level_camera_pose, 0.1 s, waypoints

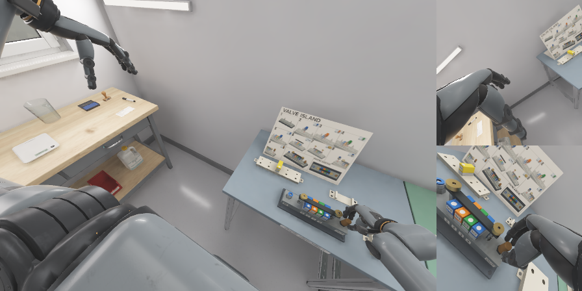R 526 636 172, 1 100 -1, 37 1 93, 23, tips 16 28 123, 25 67 124, 6 67 124, -13 41 63. L -295 167 420, 0 100 0, -51 0 -86, 96, tips 17 13 122, 29 -106 123, 6 -107 125, -18 -107 121. Base. Camera 720, 0 73 68, 100 0 0
R632659293501600499537501593023t500500500i500500500m500500500r500500500 L426542355500600500449500414096t500500500i500500500m500500500r500500500 B500500500

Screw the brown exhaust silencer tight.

R632659293500600500489500599025t500498501m500501501r500500503 B500500501
